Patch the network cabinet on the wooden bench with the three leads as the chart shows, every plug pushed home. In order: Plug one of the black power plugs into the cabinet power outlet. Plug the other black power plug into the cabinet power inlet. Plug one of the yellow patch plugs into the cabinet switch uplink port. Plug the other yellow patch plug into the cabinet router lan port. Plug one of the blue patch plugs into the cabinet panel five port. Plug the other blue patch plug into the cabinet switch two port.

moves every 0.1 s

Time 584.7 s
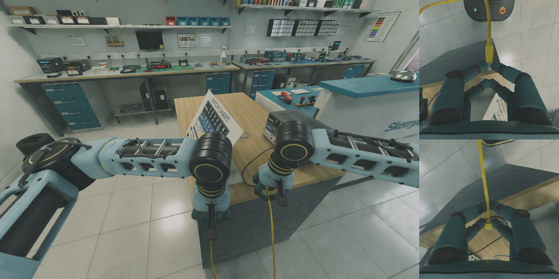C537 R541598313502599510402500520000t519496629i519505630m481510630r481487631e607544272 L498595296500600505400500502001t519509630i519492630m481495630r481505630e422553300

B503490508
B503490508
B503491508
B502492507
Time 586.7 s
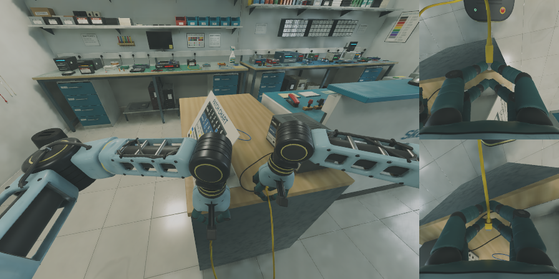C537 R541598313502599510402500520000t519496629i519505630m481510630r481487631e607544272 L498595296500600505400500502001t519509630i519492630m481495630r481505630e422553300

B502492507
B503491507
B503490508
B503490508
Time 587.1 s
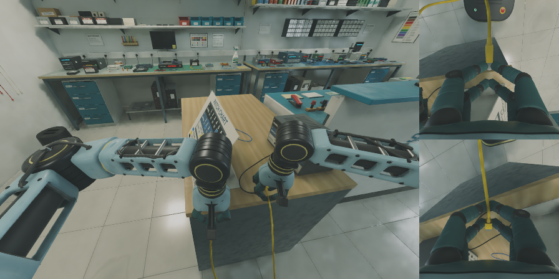C537 R541598313502599510402500520000t519496629i519505630m481510630r481487631e607544272 L498595296500600505400500502001t519509630i519492630m481495630r481505630e422553300

B503489508
B503489509
B503490509
B503490508
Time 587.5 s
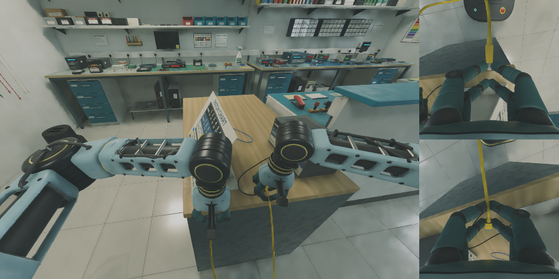C537 R541598313502599510402500520000t519496629i519505630m481510630r481487631e607544272 L497595296500600505400500502001t519509630i519492630m481495630r481505630e422553300

B503491507
B503491507
B502492507
B502493506
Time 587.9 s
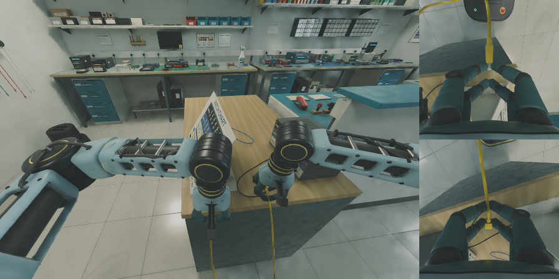C537 R541598313502599510402500520000t519496629i519505630m481510630r481487631e607544272 L498596295500600505400500502001t519509630i519492630m481495630r481505630e422553300

B502494505
B502495504
B501496503
hold
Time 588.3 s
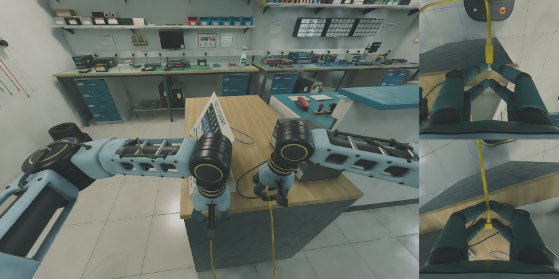C537 R541598313502599510402500520000t519496629i519505630m481510630r481487631e608544272 L498596295500600505400500502001t519509630i519492630m481495630r481505630e422553299

hold
B500499501
B500498502
B501497502
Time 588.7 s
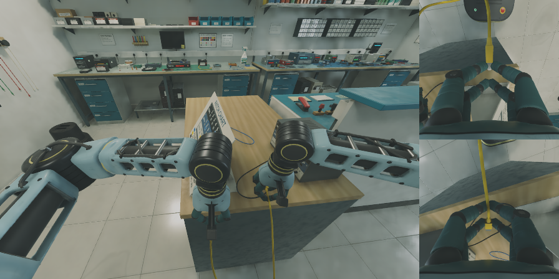C537 R541598313502599510402500520000t519496629i519505630m481510630r481487631e608544272 L498595296500600505400500502001t519509630i519492630m481495630r481505630e423553300

B502496503
B502494504
B502493506
B502493506
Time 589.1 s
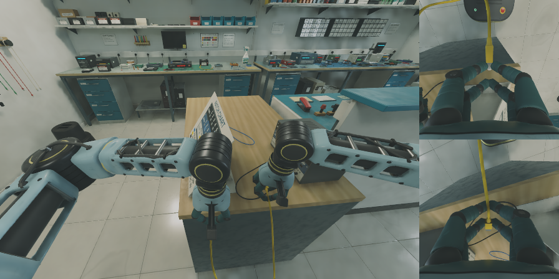C537 R541598313502599510402500520000t519496629i519505630m481510630r481487631e608544272 L498595296500600505400500502001t519509630i519492630m481495630r481505630e423553300

B502492507
B502491507
B503490508
B503490508
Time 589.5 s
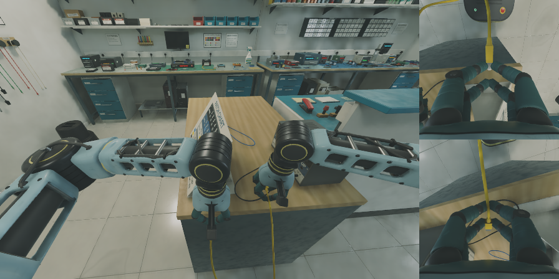C537 R541598313502599510402500520000t519496629i519505630m481510630r481487631e608544272 L498595296500600505400500502001t519509630i519492630m481495630r481505630e422553300

B503490509
B503490509
B503489508
B503489508
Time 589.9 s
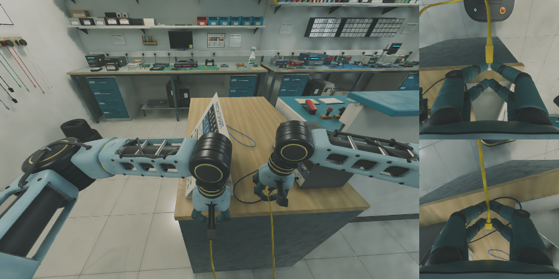C537 R541598313502599510402500520000t519496629i519505630m481510630r481487631e608544272 L498595296500600505400500502001t519509630i519492630m481495630r481505630e423553300

B503490508
B503491507
B503492507
Li501533477 B502493506
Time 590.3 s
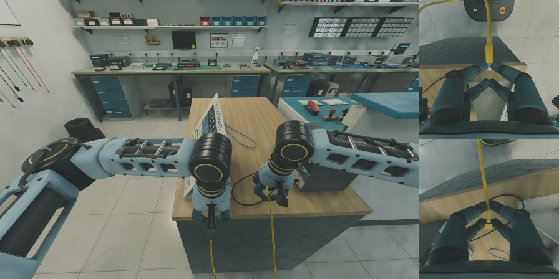C537 R541598313502599510402500520000t519496629i519505630m481510630r481487631e607544272 L498595296500600505400500502001t519509630i519492630m481495630r481505630e422553300

B502494505
B501495504
B501496504
B501497503
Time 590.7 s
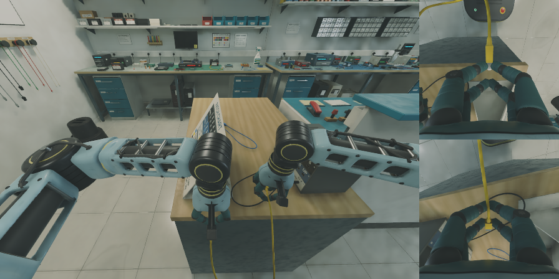C537 R541598313502599510402500520000t519496629i519505630m481510630r481487631e608544272 L498595296500600505400500502001t519509630i519492630m481495630r481505630e423553300

hold
B500499500
B500498501
B501497503
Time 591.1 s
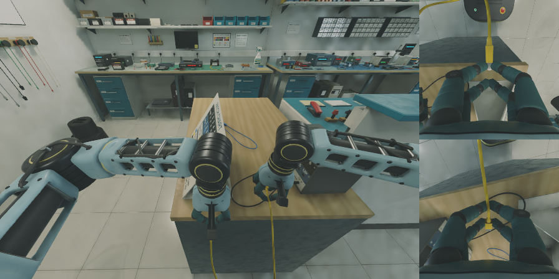C537 R541598313502599510402500520000t519496629i519505630m481510630r481487631e608544272 L498595296500600505400500502001t519509630i519492630m481495630r481505630e423553300

B502495504
B502493505
B502492506
B502491507
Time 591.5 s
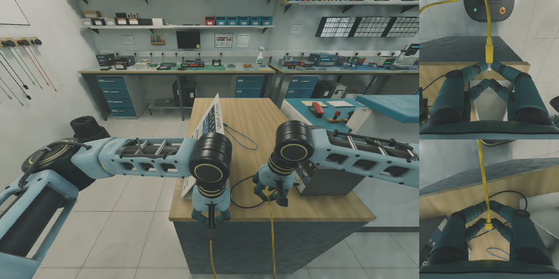C537 R541598313502599510402500520000t519496629i519505630m481510630r481487631e607544272 L498596296500600505400500502001t519509630i519492630m481495630r481505630e422553300

B503491508
B503490508
B503490508
B503490508
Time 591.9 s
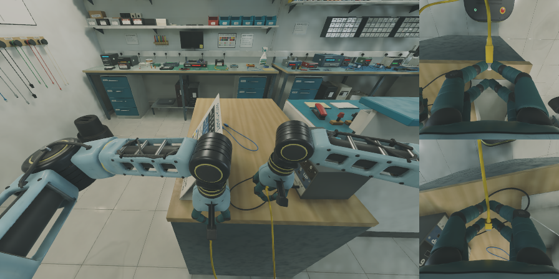C537 R541598313502599510402500520000t519496629i519505630m481510630r481487631e607544272 L498595296500600505400500502001t519509630i519492630m481495630r481505630e422553300

B503491507
B502492506
B502494505
B501495505
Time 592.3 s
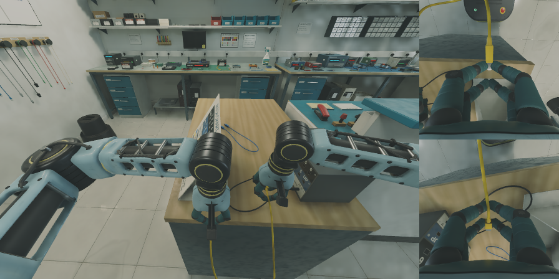C537 R541598313502599510402500520000t519496629i519505630m481510630r481487631e607544272 L497595296500600505400500502001t519509630i519492630m481495630r481505630e422553300

B501497503
hold
hold
hold
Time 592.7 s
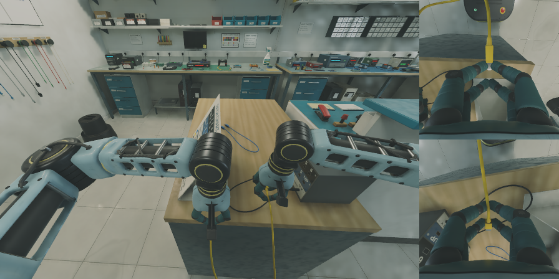C537 R541598313502599510402500520000t519496629i519505630m481510630r481487631e608544272 L498595295500600505400500502001t519509630i519492630m481495630r481505630e423553300

hold
hold
R501500500501503500500
R502500501501506500500
R504501503502511499500
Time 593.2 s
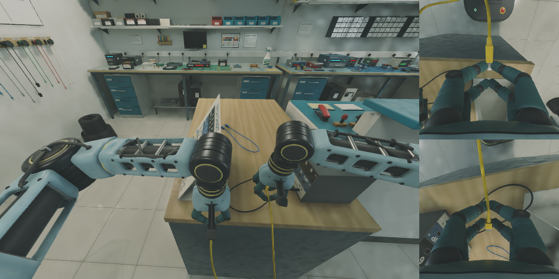C537 R541598313502599511403500523000t519496629i519505630m481510630r481487631e608544272 L498595296500600505400500502001t519509630i519492630m481495630r481505630e423553300

R507501506503516499500 Lt500478488i501533476
R509502507503520498500
R510502508504523498500
R510502508504524498500
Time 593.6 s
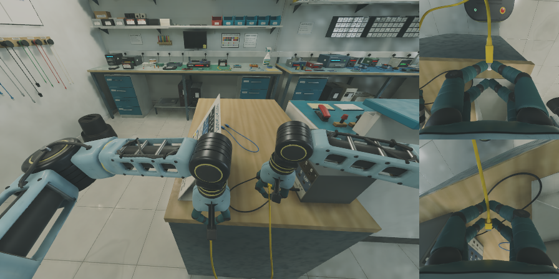C537 R544598315506599513409500542000t519496629i519505630m481510630r481487631e608544272 L498595296500600505400500502001t519509630i519492630m481495630r481505630e423553300

R509502509504524497500
R509502509503524497500 L501500499500499498500
R510502509503523497500 L503500499500498496500
R510502508503523497500e496497504 L506500499500497491500
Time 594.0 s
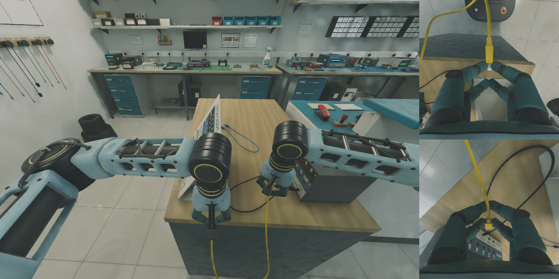C537 R548599319513598514425501566000t519496629i519505630m481510630r481487631e607544273 L498596296501600505400501501001t519509630i519492630m481495630r481505630e422553299

R510502508504523497500 L509500499500495487500
R510502508503524496500 L512500499499494484500
R509502509503524496500 L513500499499493482500
R509503509502524496500 L514500499500493482500
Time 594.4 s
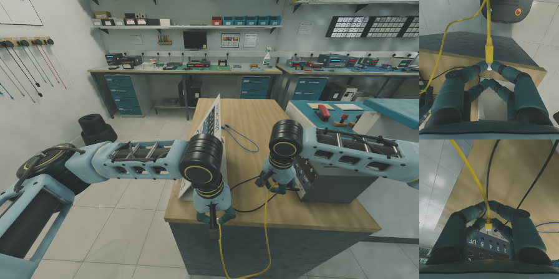C537 R552600322521597512445501584000t519496629i519505630m481510630r481487631e605544275 L502596295517598505402517495001t519509630i519492630m481495630r481505630e418557298

R510503509502523496500 L514501499501493482500
R510502509502523496500 L514501499501493482500i501533477
R510502509502523496500 L514501498501493481500i501533477
R510502509502524496500 L514501498501493481500i501533477
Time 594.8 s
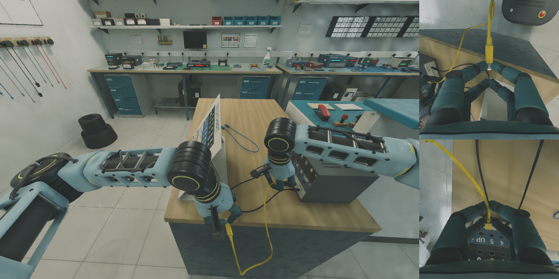C537 R555601325528596508470501595000t519496629i519505630m481510630r481487631e603544277 L508596295536593508408537487001t519509630i519492630m481495630r481505630e414562296

R510502509501524496500 L514501498502493481500i501533476
R511503508501522496500e491498508 L514501499503493482500i501533476
R513504507501519496500 L514501499503493482500i501533477
R515506505501514497500 L514501498503494482500i501533477
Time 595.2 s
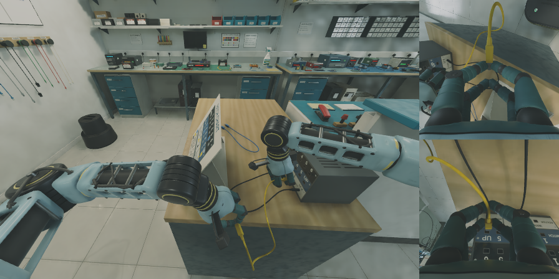C537 R559603328533594500495501600000t519496629i519505630m481510630r481487631e601544280 L513596296554583514419555481001t519509630i519492630m481495630r481505630e409568294

R517507502501509498500 L514501498503494483500i501533477
R515507500 L511501498503495487500i501533476
R512506499 L508500498502496490500i501533476
R507503499 L504500498i501533477
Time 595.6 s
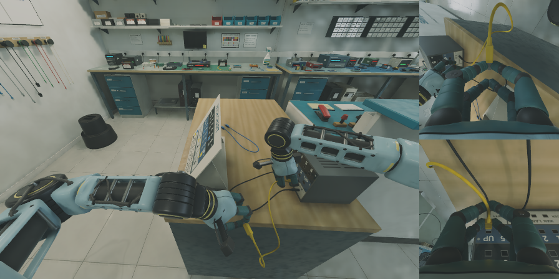C537 R564605329534594498503501600000t519496629i519505630m481510630r481487631e602545279 L517597295565573520430568478001t519509630i519492630m481495630r481505630e407573291

Li501533477
Li501533477
Li501533476
Li501533476
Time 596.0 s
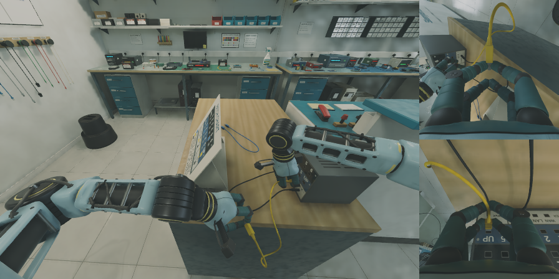C537 R565606329534594499503500600000t519496629i519505630m481510630r481487631e603546278 L518597295567571521432570478001t519509630i519492630m481495630r481505630e407574291

Li501533477
Li501533477
Li501533477
R498500499 Li501533476
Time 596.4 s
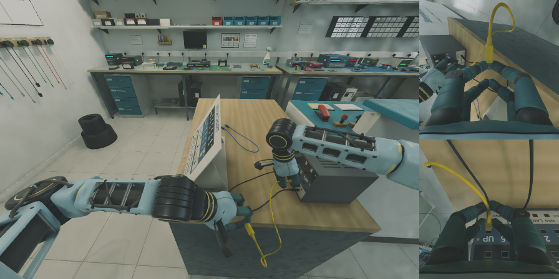C537 R565606329534594499503500600000t519496629i519505630m481510630r481487631e603545278 L518597295567571521432570478001t519509630i519492630m481495630r481505630e407574291

Li501533476
Li501533477
R499499499 Li501533477
Li501533477
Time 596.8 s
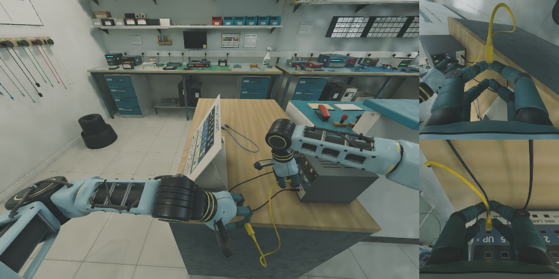C537 R565606329534594499503500600000t519496629i519505630m481510630r481487631e603546278 L518597295567571521432570478001t519509630i519492630m481495630r481505630e407574291

Li501533476
Li501533476
Li501533476
Li501533477
Li501533477
Li501533477
Li501533476
Li501533476
Li501533476
Li501533477
Li501533477
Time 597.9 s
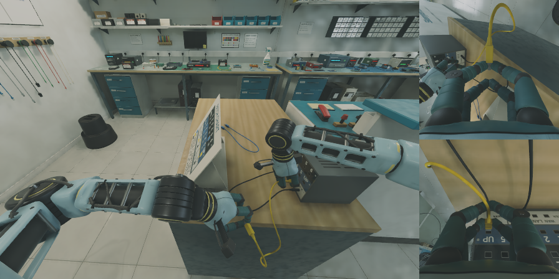C537 R565606329534594499503500600000t519496629i519505630m481510630r481487631e602546278 L518597295567571521432570478001t519509630i519492630m481495630r481505630e407574291

Li501533477
Li501533476
Li501533476
Li501533476
Li501533477
Li501533477
Li501533477
Li501533476
Li501533476
Li501533476
Li501533477
Li501533477
Li501533477
R500499499 Li501533476
R502500499 Li501533476
R504500499 Li501533476
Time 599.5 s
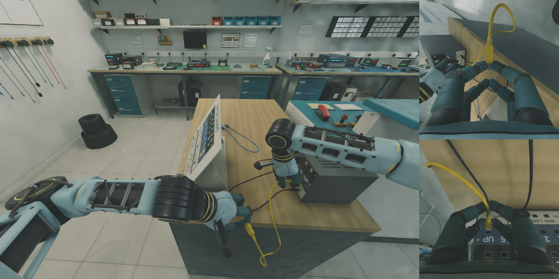C537 R565606329534594499503500600000t519496629i519505630m481510630r481487631e603546278 L518597295567571521432570478001t519509630i519492630m481495630r481505630e407574291

R507500499 Li501533477
R507499499 Li501533477
R507499499 Li501533477
R506499499 Li501533476
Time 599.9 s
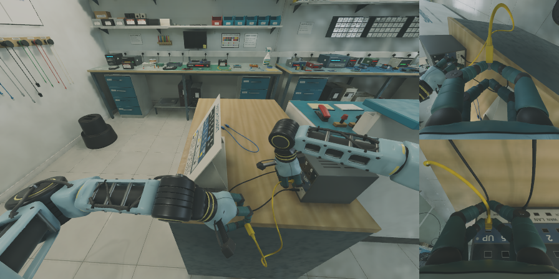C537 R567606329534594499503500600000t519496629i519505630m481510630r481487631e604546277 L518597295567571521432570478001t519509630i519492630m481495630r481505630e407574291

R507499498 Li501533476
R506499498 Li501533476
Li501533477
R502499499 Li501533477
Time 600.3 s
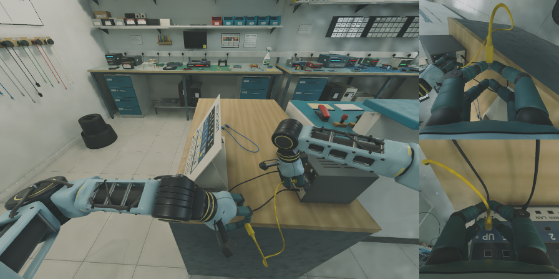C537 R569606328534594499503500600000t519496629i519505630m481510630r481487631e605546276 L518597295567571521432570478001t519509630i519492630m481495630r481505630e407574291

Li501533476
Li501533476
Li501533476
Li501533477
R503500499 Li502533477
R505500499 Li502533476
R507501499 Li502533476
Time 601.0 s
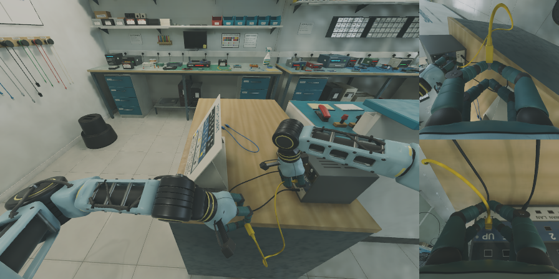C537 R570606328534594499503500600000t519496629i519505630m481510630r481487631e606546276 L518597295567571521432570478001t519509630i519492630m481495630r481505630e407574291

R509501499 Li502533476
R509501498 Li502533477
R510501498 Li502533477
R510501498 Li502533476
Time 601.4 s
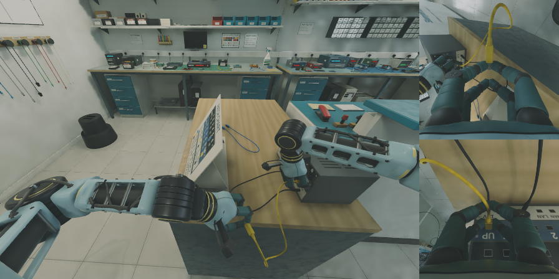C537 R572606328534594499503500600000t519496629i519505630m481510630r481487631e607546274 L518597295567571521432570478001t519509630i519492630m481495630r481505630e408574291

Li502533476
R507501499 Li502533476
Li502533477
Li502533477
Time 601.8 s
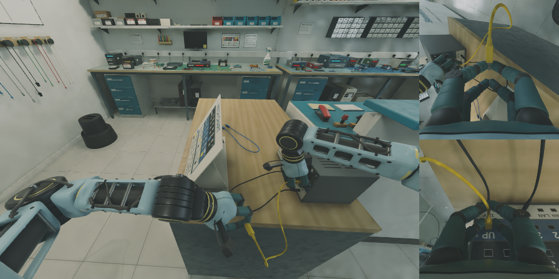C537 R573606328535594499503500600000t519496629i519505630m481510630r481487631e608546274 L518597295567571521432570478001t519509630i519492630m481495630r481505630e408574291

Li502533476
R505500499 Li502533476
R503500499 Li502533476
R502499499 Li502533477
R500499499 Li502533477
R499499499 Li502533476
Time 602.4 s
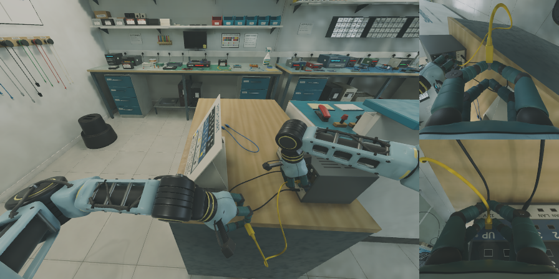C537 R572606328535594499503500600000t519496629i519505630m481510630r481487631e607546274 L518597295567571521432570478001t519509630i519492630m481495630r481505630e407574291

R499499499 Li502533476
Li502533476
Li502533477
Li502533477
Li502533476
Li502533476
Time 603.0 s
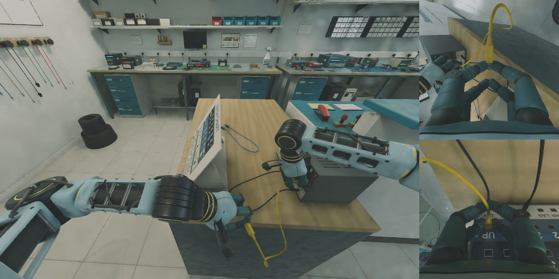C537 R572606328534594499503500600000t519496629i519505630m481510630r481487631e606546275 L518597295567571521432570478001t519509630i519492630m481495630r481505630e407574291

Rt500523484i500464469m500461469r500540469 L500499499i502533476
Rt500506495i500484489m500480489r500522488 L501499499i502533477
Rt500489501i500508499m500503499r500499498 L503499500i502533477
Rt500485502i500514501m500509501r500493500 L505498501500499500500i502533476
R499498499t500484502i500514502m500510500r500493500 L507498501i502533476
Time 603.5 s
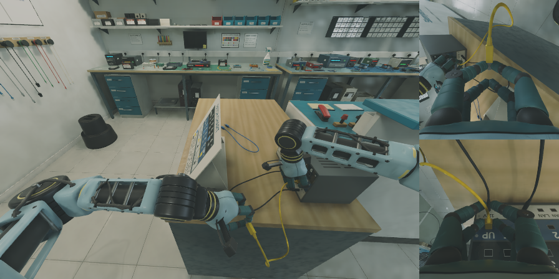C537 R572606328534594499503500600011t519485630i519512630m481515630r481484630e606546275 L519596296567572521432570478001t519509630i519492630m481495630r481505630e408574291

R498496499t500491502m500510501r500493501 L507497501i502533476
R497490499t500497500m500504500r500497500 L507497502500499500500i502533477
R494481499t500501500r500500501 L507497502i502533477
R492472498501498500500m500498500r500501500 L508497502501498499500i502533476
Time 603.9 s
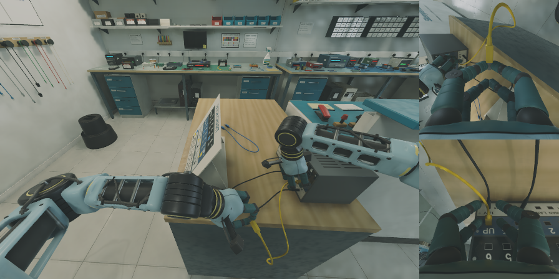C537 R571602328534594499503500600023t519480631i519519631m481521631r481480631e606546275 L522596297566572522432570477001t519509630i519492630m481495630r481505630e411574293

R490466496502494501500e499486498 L508497501i502533476
R491466491504489501500 L508497501i502533476
R493470487506484502500 L508497501500499500500i502533477
R496474484507480502500 L508497502500499500500i502533477
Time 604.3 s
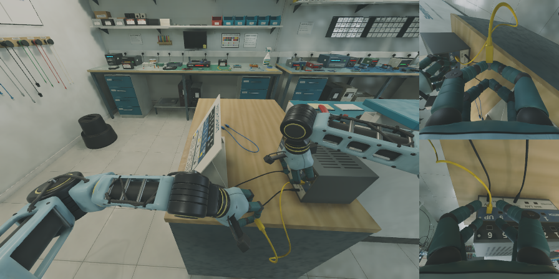C537 R568593326533594506493496600022t519481631i519519631m481519631r481480631e607542272 L524595297566571523433570476001t519509630i519492630m481495630r481505630e414574294

R498477483508477502500 L508497502500499500500i502533476
R499479483508477503500 L508497502i502533476
R499481483508477503500 L507497502500498500500i502533476
R498483483508477504500 L507497501i502533477
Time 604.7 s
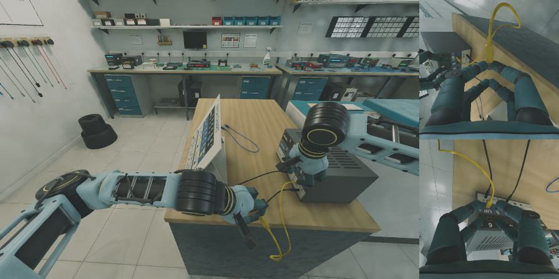C537 R567585321525594525464485592022t519481631i519519631m481519631r481480631e614542263 L527594298566571524433570475001t519509630i519492630m481495630r481505630e417573295

R499486483507476504500 L507497502i502533477
R499488483507476505500 L508497502500499499500i502533476
R499490483507477506500 L508497502500499499500i502533476
R499490483506477506500 L508497501i502533476
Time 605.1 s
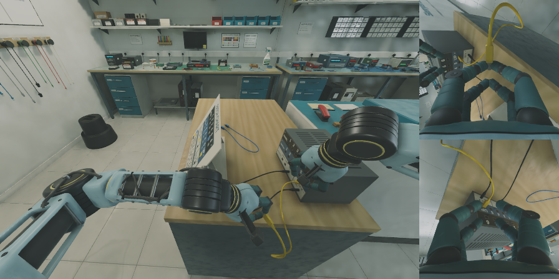C537 R567581316511592538442474577022t519481631i519519631m481519631r481480631e620545251 L530593299566571525434570474001t519509630i519492630m481495630r481505630e420573296

R499490483506477506500 L507497501500499500500i502533477
R499491483506477506500 L507497502500498500500i502533477
R499491483506477507500 L507497502i502533476
R499492483506476507500 L507497502i502533476
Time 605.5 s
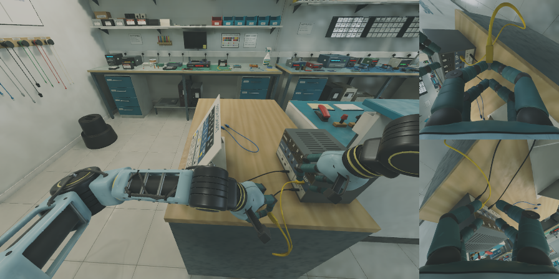C537 R566578311493589545426465557022t519481631i519519631m481519631r481480631e623550237 L533593301565571526434570473001t519509630i519492630m481495630r481505630e423573297

R499493484505476508500 L507497502500499500500i502533476e508496503
R499495484504476508500 L507497501i502533477e508495503
R499496484503477509500e498518468 L507497502500498499500i502533477
R500496485503477509500 L507497502i502533476
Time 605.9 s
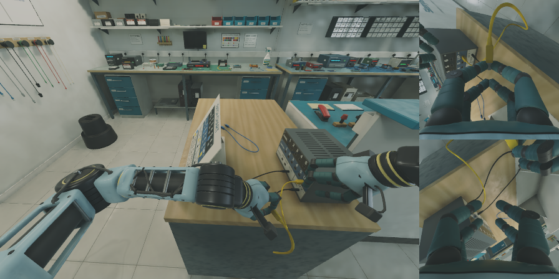C537 R566576306472585545417455534022t519481631i519519631m481519631r481480631e624555225 L536592301565571526435570472001t519509630i519492630m481495630r481505630e426571298

R500496485503477509500 L507497502i502533476
R499497485503476509500 L507497502500499500500i502533476
R499497484503476509500 L507497502i502533477
R499499484502476509500 L508497501500499500500i502533477
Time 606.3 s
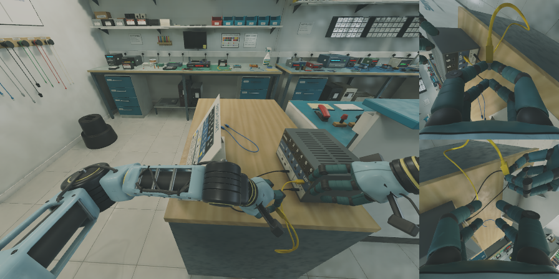C537 R565575301452580537416446509022t519481631i519519631m481519631r481480631e622560217 L538591302565571527435570471001t519509630i519492630m481495630r481505630e429571299

R499501485501476509500 L508497501i502533476
R499503485500476509500 L507497502500498500500i502533476
R499506485500477509500 L507497502i502533476
R498507485499477509500 L507497502i502533477
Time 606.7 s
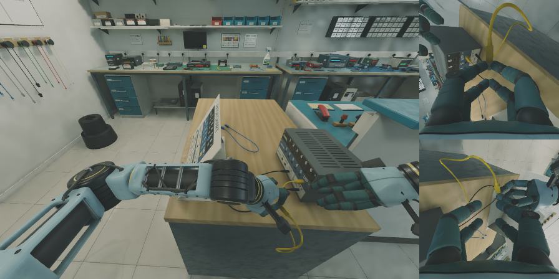C537 R565577296436573522423437487022t519481631i519519631m481519631r481480631e622561214 L541590303564571528435570470001t519509630i519492630m481495630r481505630e432570299

R498508485499477508500e501502506 L507497501501499499500i502533477
R494511487499478508500 L507497501i502533476
R489515489499482507500 L507497502500499499500i502533476
R485517492499487505500 L506497502500499500500i502533476
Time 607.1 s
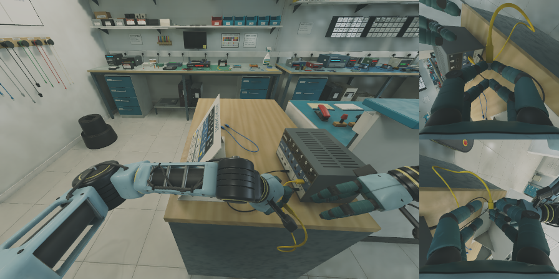C537 R563580291426567505435430470022t519481631i519519631m481519631r481480631e622561216 L544589304564571529436570469001t519509630i519492630m481495630r481505630e435570300

R483516495 L504498501500499500500i502533477
R486511497 Li502533477
L500499499i502533476
Li502533476
